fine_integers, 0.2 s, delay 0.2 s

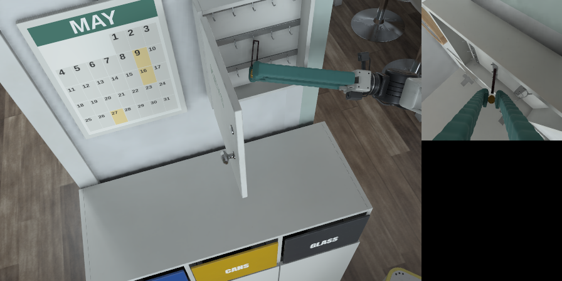R 916 -139 443, 83 50 26, 47 -36 -81, 20. Camera 554 582 1266, 36 -46 -81, -86 -50 -10
91607,-13884,44283,-14080,3205,-13547,1950

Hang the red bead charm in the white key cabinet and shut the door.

91587,-13876,44273,-14080,3217,-13530,4097
